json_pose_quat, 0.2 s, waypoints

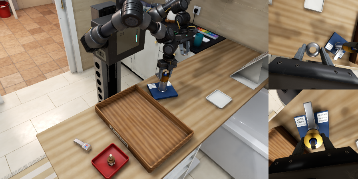R 475 0 982, 0 0 -100, 43 90 0, 54. L 458 217 1072, 37 -4 -93, -11 -99 0, 49. Base. Camera 999 -842 1728, -51 54 -67, 70 71 5
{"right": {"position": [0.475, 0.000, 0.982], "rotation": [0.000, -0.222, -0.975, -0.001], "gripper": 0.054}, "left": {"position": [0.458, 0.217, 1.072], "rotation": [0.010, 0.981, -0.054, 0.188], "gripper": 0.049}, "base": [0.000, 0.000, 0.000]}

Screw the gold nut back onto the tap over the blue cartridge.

{"right": {"rotation": [0.000, -0.273, -0.962, -0.001], "gripper": 0.044}, "left": {"gripper": 0.039}}
